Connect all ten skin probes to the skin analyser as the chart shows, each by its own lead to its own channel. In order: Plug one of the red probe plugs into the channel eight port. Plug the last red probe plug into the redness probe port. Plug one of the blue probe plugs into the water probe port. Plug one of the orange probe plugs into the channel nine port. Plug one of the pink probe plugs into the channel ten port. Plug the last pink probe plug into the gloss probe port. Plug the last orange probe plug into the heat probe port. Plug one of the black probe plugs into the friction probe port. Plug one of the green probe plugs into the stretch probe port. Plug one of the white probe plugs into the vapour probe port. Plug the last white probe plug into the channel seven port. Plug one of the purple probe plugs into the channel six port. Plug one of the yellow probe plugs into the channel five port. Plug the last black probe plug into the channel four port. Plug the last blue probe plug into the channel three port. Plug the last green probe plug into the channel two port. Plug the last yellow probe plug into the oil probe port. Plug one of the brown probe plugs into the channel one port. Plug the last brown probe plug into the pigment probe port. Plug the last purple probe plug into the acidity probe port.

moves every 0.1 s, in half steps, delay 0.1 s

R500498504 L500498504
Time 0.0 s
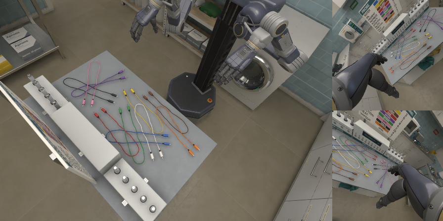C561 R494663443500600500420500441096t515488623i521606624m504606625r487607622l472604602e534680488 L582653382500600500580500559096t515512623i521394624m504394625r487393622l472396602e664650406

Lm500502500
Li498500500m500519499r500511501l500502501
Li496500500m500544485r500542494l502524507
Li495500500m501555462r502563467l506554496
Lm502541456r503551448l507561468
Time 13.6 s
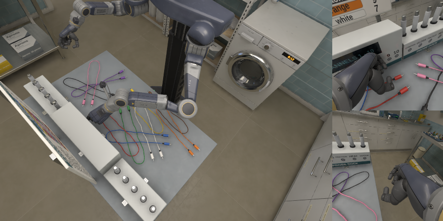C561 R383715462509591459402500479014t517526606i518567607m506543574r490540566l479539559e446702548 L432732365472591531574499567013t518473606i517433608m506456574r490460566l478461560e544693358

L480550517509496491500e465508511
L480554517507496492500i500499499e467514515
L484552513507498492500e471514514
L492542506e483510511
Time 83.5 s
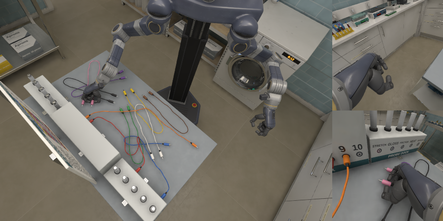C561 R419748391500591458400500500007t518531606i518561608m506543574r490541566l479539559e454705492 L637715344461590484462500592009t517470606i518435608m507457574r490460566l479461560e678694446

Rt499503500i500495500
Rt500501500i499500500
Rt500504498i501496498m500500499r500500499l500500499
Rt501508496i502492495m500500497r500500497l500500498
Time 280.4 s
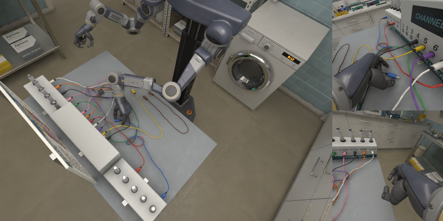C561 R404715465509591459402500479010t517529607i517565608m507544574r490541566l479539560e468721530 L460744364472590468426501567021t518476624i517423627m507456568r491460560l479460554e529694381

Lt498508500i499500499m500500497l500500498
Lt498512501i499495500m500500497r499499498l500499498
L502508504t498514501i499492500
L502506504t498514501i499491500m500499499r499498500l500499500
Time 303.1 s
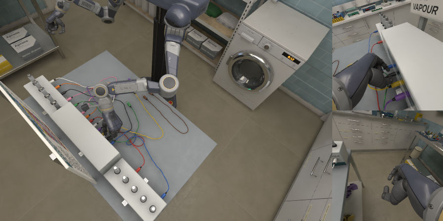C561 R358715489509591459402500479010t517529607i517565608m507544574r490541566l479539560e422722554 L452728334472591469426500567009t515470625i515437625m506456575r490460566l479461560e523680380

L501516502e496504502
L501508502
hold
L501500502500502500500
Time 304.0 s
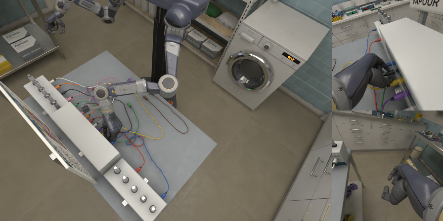C561 R358715489509591459402500479010t517529607i517565608m507544574r490541566l479539560e423722554 L451732334472591469427500568005t515467624i516438626m506456574r490460566l479461560e523681380

Lt500495500
hold
Lt500496500
Lt501489496i502514496m500500499r500500499l500500499
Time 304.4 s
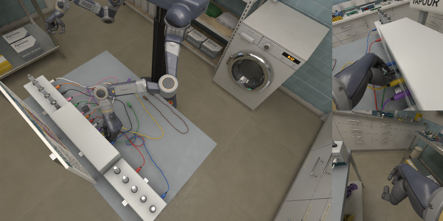C561 R358715489509591459402500479010t517529607i517565608m507544574r490541566l479539560e423722554 L451732334472591469427500568001t515463625i516437626m506456574r490460566l479461560e523681380

Lt503476489i505528488m500500497r500500497l501500497
Lt505465480i508539478
Li508537479m500500497r500500497l501499497
L501500502500496500500t504466481m500500497r500500497l501500497
L498498501500486500500m500500497
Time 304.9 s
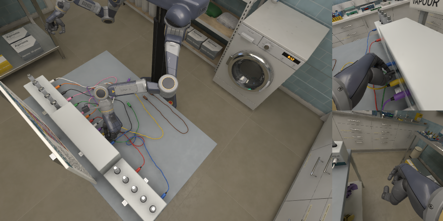C561 R358715489509591459402500479010t517529607i517565608m507544574r490541566l479539560e423722554 L451732334472591469427500568000t516460624i516440625m506456572r490460563l479461557e523681380

L497498499500480500500i508537479m500500497r500500497l500500498
L495498498500478500500
L495498498498478501500m500500497r500499497l500500498
L496498496499482503500
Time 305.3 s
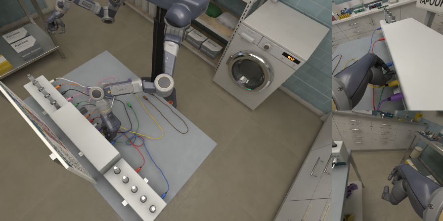C561 R358715489509591459402500479010t517529607i517565608m507544574r490541566l479539560e422722554 L451731334477591465417500556000t513459623i516440625m506456568r490460559l479460554e515681382

L495500494501486502500t508467482m500500497r500499498l500499498
L492500493500488500500
L491500491498492501500m500500497r500499499
L489504492500494500500t510472484i507532482m500499498l500499499
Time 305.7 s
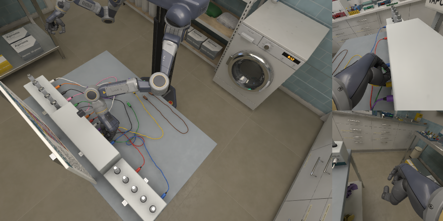C561 R358715489509591459402500479010t517529607i517565608m507544574r490541566l479539560e422722554 L450730333480590462412500547000t513453621i517445624m506456565r490459557l479460552e510680383

L492512493t506480489i505525486r499499499
L493512495t506485493i504521490r499499500l500499500
L497512499501504502500t506491496i503516493m500500501l500500501
L504514503501512502500t505503502i500502499m500502510r500502509l501502508
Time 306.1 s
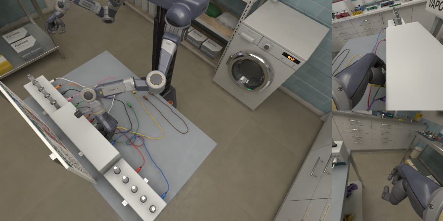C561 R358715489509591459402500479010t517529607i517565608m507544574r490541566l479539560e422722554 L449729332482591462411501545000t511452620i517445624m506455563r490458557l478459551e509680383

L508514507501522502500m500502509r500502508l501502507e539504489
L512512510501528502500i498502499r500501505l501501504
L512508510503526501500m500499501
L508508507502514499500m500499499
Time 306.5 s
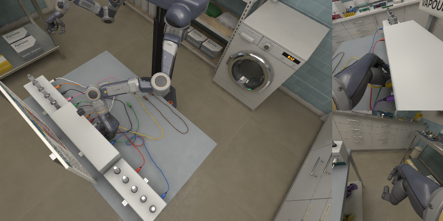C561 R358715489509591459402500479010t517529607i517565608m507544574r490541566l479539560e422722554 L450730333475590465419500558000t516456622i516443624m506457572r490460564l479461558e518680381

Lr500500499
hold
hold
Lt499499500
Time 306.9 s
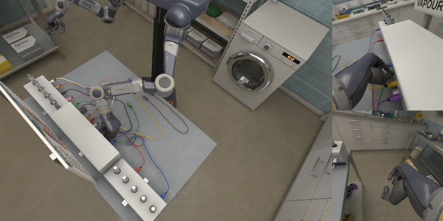C561 R358715489509591459402500479010t517529607i517565608m507544574r490541566l479539560e422722554 L451730333474590466421501561000t517456622i516443624m506456571r490460563l479461557e519681381

Lt499505501i499500500m500500501r500500501l500500501
Lt498511502i499496501m500500502r500500502l500500502
Lt498513502i499494501
Lt498512501i499493501m500500502r500500502
Lt499505500
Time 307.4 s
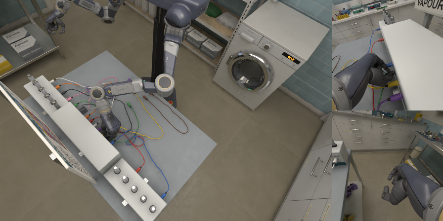C561 R358715489509591459402500479010t517529607i517565608m507544574r490541566l479539560e422722554 L451731333474590466421500561002t516465624i516439625m506456573r490460565l479461559e519681381

Li500498500
hold
Li500501500
hold
L503498501t500502501
L503496501
L504486504
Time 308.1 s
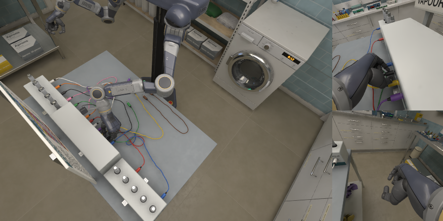C561 R358715489509591459402500479010t517529607i517565608m507544574r490541566l479539560e422722554 L451731333474591466421500561008t515469624i515436626m506456574r490460566l479461559e519681381

L506472508
L512456514
L522440522t500499500e522474491
L527440527e527472491
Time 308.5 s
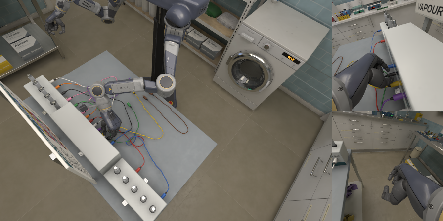C561 R358715489509591459402500479010t517529607i517565608m507544574r490541566l479539560e422722554 L453724336474591467421500561009t515471625i515437625m506456574r490460566l479461559e522677380

L522454522
L516472514
L508488507
hold
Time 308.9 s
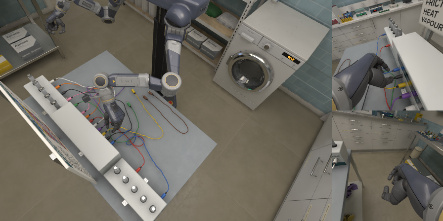C561 R358715489509591459402500479010t517529607i517565608m507544574r490541566l479539560e423722554 L457716340474591466421500561008t515470625i515437625m506456574r490460566l479461559e525675379

hold
hold
L496498513500502500500t500501500i500499500
L490496530500506500500
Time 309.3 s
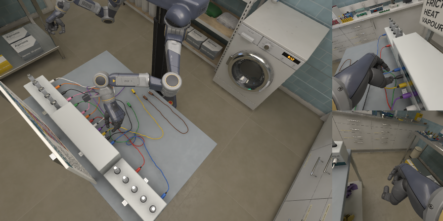C561 R358715489509591459402500479010t517529607i517565608m507544574r490541566l479539560e422722554 L456715341474591467421500562008t515470625i515436625m506456574r490460566l479461559e525675379

L480496553500508500500
L475496566500510500500e481504503
L478496558500508500500e483500502
L488498538501506502500e487500502
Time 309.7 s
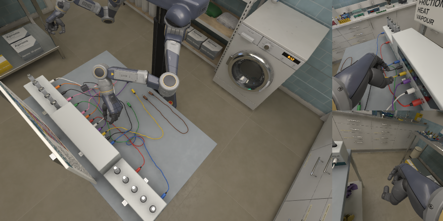C561 R358715489509591459402500479010t517529607i517565608m507544574r490541566l479539560e422722554 L451715353472591468426500567009t515471625i515436625m506456574r490460566l479461559e522675379

L496500518
hold
hold
hold
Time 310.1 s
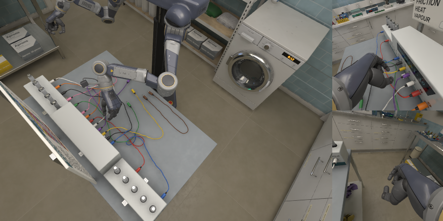C561 R358715489509591459402500479010t517529607i517565608m507544574r490541566l479539560e423722554 L450715355471591469426500568009t515471625i515436625m506456574r490460566l479461559e521676379

L501498502 B499499500
B495492500
B488480500
B480467500
B475459500
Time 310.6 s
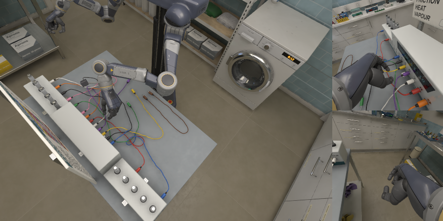C561 R357714492509591459402500479010t517529607i517565608m507544574r490541566l479539560e421722559 L450716358471591470426499568009t515471625i515436625m506456574r490460566l479461559e520676384

B473456500
B475460500
B481470500
B490484500
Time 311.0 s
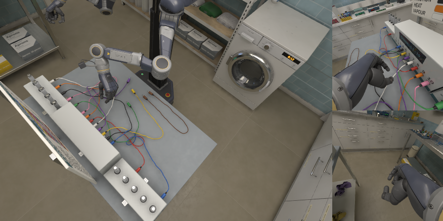C561 R351715515509590458402500479010t517529607i517565608m507544574r490541566l479539560e416722579 L443714381471590469426500568009t515471625i515436625m506456574r490460566l479461559e514676404

hold
hold
L503502496500500500500
L501496506
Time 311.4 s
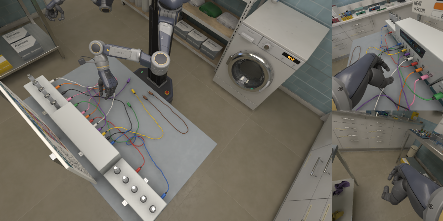C561 R350715517509591459402500479010t517529607i517565608m507544574r490541566l479539560e414722583 L442715383471591469426499568009t515471625i515436625m506456574r490460566l479461559e513676409

hold
hold
hold
hold
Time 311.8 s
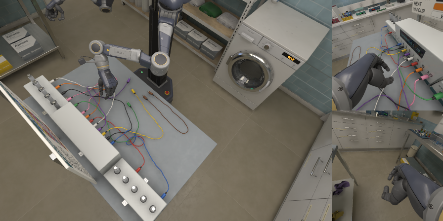C561 R350715519509591459402500479010t517529607i517565608m507544574r490541566l479539560e414722584 L442714385471591469426500568009t515471625i515436625m506456574r490460566l479461559e513676409

hold
hold
R502498504
L496500497
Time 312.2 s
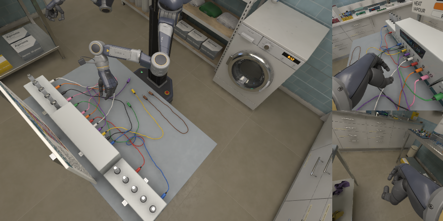C561 R350715518509591459402500479010t517529607i517565608m507544574r490541566l479539560e414722584 L442715384471591469426500568009t515471625i515436625m506456574r490460566l479461559e513676409

L489506488
L479512477
L472516467
L465518462
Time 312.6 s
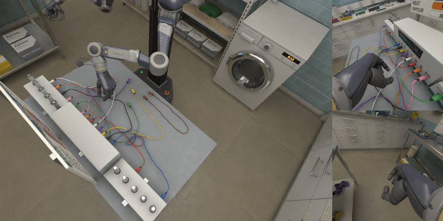C561 R350715519509591459402500479010t517529607i517565608m507544574r490541566l479539560e414722584 L438717381471591469426500568009t515471625i515436625m506456574r490460566l479461559e509676410

L464518460e463496507
L464520460e462494508
L463520458
L462520456
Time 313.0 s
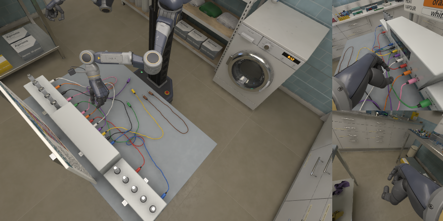C561 R350715519509591459402500479010t517529607i517565608m507544574r490541566l479539560e414722584 L431721373472591469426500568009t515471625i515436625m506456574r490460566l479461559e503676411

L461520459
L468522467
L479524477
L490526489
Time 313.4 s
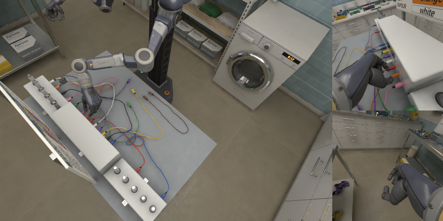C561 R350715519509591459402500479010t517529607i517565608m507544574r490541566l479539560e414722584 L422727363472591469426500568009t515471625i515436625m506456574r490460566l479461559e492677415

L496524497
L500518500
L503510501
L503504501
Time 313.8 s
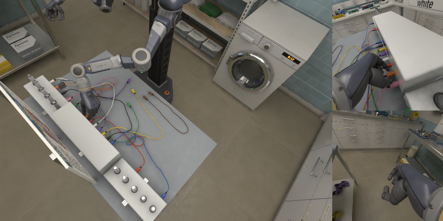C561 R350715519509591459402500479010t517529607i517565608m507544574r490541566l479539560e414722584 L421731362471591469426500568009t515471625i515436625m506456574r490460566l479461559e491679416

hold
hold
Lt500494500i500504500
Li500505500
Lt500494500i500505500
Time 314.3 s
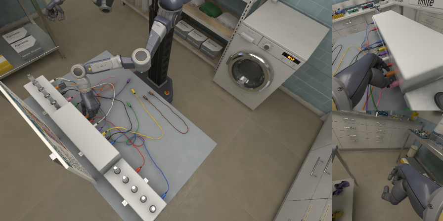C561 R350715519509591459402500479010t517529607i517565608m507544574r490541566l479539560e414722584 L421732362471591469426500568008t515470625i515436626m506456574r490460566l479461559e491679416

Lt500499500i501506500
Lt500492498i501507498
Lt502477491i504521491m500500498r500500498l500500498
Lt504464482i506532482m500500497r500500497
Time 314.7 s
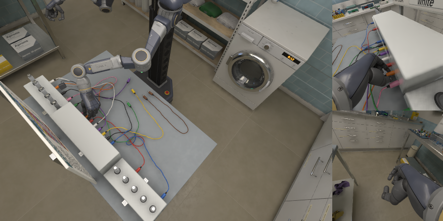C561 R350715519509591459402500479010t517529607i517565608m507544574r490541566l479539560e414722584 L421732362471591469426500568002t515466625i516441626m506456574r490460566l479461559e491679416

Lt505461479i507535479m500500497l501500497
Lm500500497r500500497
L501498502500492500500i507535479m500500497r500500497l501499498
L498498501500482500500t504469485i505529485m500500497l501500498
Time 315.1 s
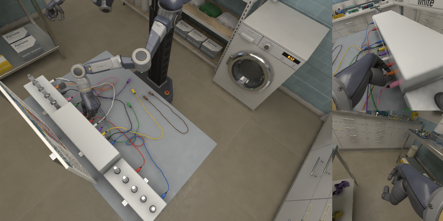C561 R350715519509591459402500479010t517529607i517565608m507544574r490541566l479539560e414722584 L421732362471591469426500568000t515463624i516442625m506456570r490460563l479461556e491679416

L498498501500476500500t504477490i504522490m500500497r500500497l500500498
L498498501500478500500t504482493i503517493m500500497l500500498
L496498497500482500500m500500497r500499497l500500498
L497498495500484500500t505480492i503519492m500500497r500499497l500499498
